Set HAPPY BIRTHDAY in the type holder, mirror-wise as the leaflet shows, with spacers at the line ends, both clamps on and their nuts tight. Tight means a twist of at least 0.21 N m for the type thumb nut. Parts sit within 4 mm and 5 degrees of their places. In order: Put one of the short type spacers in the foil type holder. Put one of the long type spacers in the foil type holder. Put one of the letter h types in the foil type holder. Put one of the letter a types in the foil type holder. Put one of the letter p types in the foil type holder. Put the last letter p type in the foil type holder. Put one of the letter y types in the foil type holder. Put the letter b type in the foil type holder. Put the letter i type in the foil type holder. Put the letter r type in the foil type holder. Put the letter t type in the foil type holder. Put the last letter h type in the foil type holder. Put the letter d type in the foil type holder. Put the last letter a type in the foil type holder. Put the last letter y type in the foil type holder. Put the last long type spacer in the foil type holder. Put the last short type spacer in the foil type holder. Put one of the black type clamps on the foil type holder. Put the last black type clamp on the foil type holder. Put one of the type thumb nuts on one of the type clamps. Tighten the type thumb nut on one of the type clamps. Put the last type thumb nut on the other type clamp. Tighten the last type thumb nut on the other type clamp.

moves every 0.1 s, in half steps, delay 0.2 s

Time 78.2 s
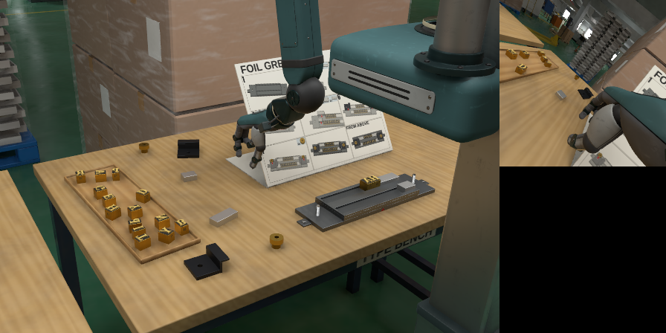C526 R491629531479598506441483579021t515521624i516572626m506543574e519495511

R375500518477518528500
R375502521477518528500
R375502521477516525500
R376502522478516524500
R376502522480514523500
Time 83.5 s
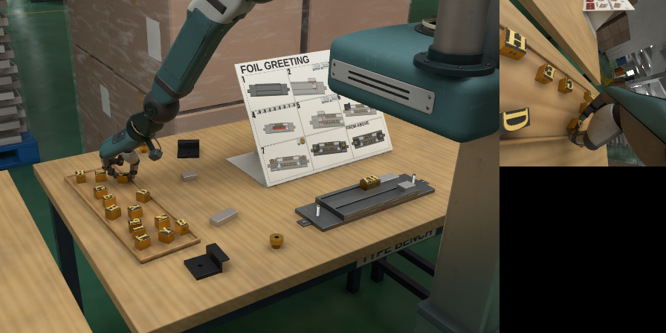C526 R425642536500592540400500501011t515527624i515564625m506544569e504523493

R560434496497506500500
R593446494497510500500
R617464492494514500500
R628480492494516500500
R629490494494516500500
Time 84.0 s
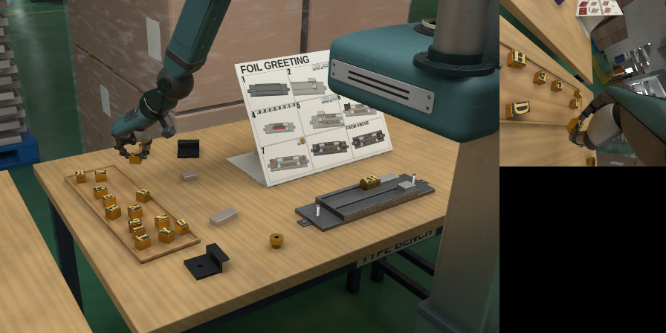C526 R440628535501592539400499506011t515527624i515564626m506544567e506499495

R629494494494518500500
R629494494494520500500
R627494494494518500500
R611494494496516498500
R592496497496514498500
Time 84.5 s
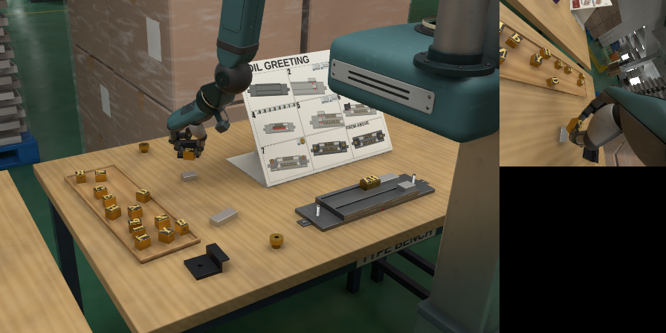C526 R472625532506594534402499521011t515527624i515564626m506544567e514487501

R565496499499510498500
R543498500500506500500
R523500502
hold
R501500502499500498500
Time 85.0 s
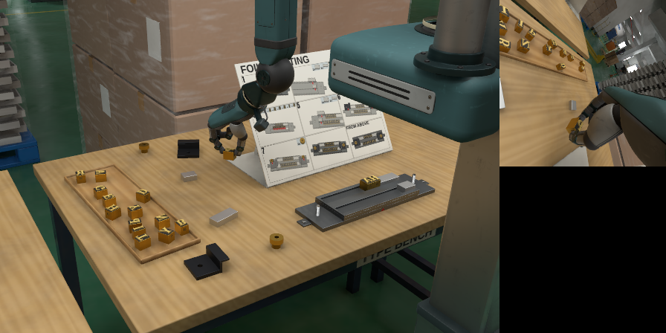C526 R490624530509594532405499530011t515527624i515564626m506544567e518485505

hold
Rt501506499
hold
R500488500e500490500
R500472500e500472500
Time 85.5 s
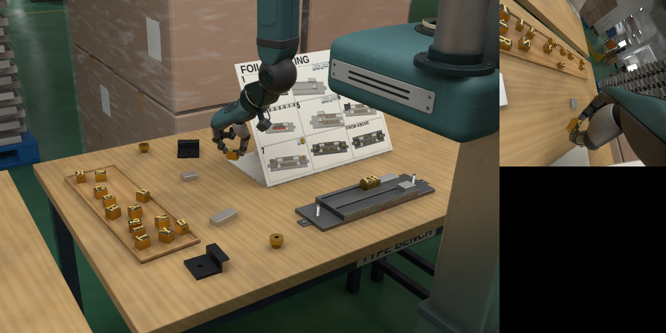C526 R491624530510595531405500530011t515527624i515564626m506544567e518485505

R500456500e500458500
R500450500e502450499
R500450500e502450499
R500458500e500458500
R500472500e497472503
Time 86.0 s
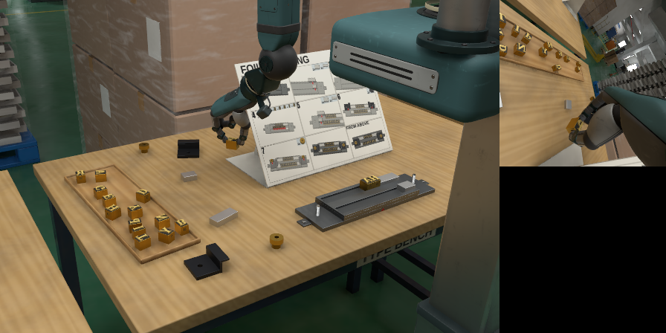C526 R490615530510595531405500530011t515528625i515564626m506544567e518474505

hold
hold
hold
hold
hold
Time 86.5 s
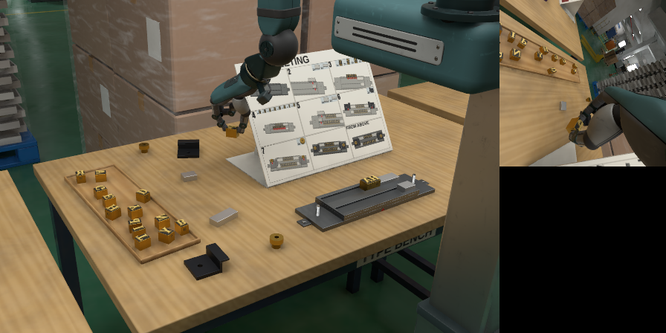C526 R490610530510595531405500530011t515528625i515564626m506544567e518471505

R513502500500502500500
R527506498500504500500
R551512495500508500500
R577518494500512500500
R600524493500518500500
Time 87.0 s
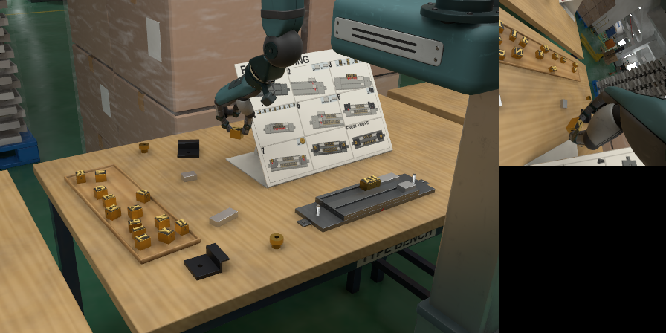C526 R496611530511595531406500533011t515528625i515564626m506544567e519472507

R617528492500522500500
R625530492500526500500
R628530492500528500500
R628530492500530500500
R630532491502532499500
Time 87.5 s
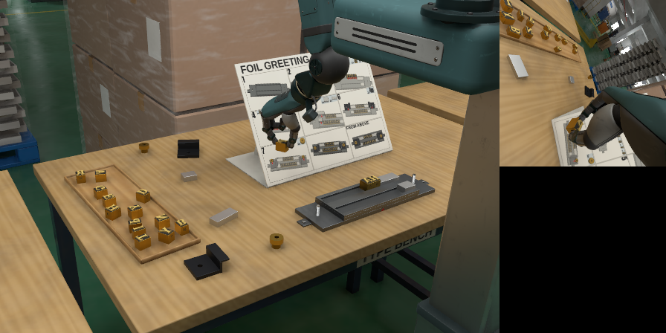C526 R525619527516595528414500551011t515528625i515564626m506544567e529482520

R630534491502536499500
R624534493500538500500
R608536494500536500500
R588538495502530499500
R556536497500518497500
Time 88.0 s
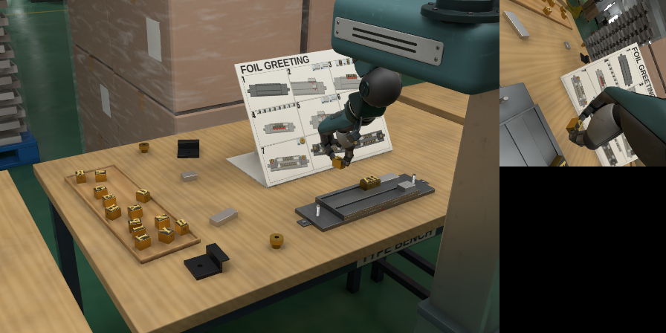C526 R555627524524595521434499575011t515528625i515564626m506544567e551498533

R524528500
R508516501500502500500
hold
R502500499500500500500
hold
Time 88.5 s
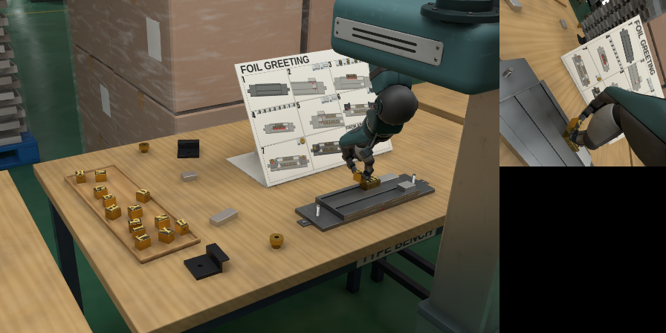C526 R563633524526595520441500581011t515528625i515564626m506544567e559506535

hold
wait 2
R500508500
R498518501502498499500
R498522501502496499500
R500520500500496497500
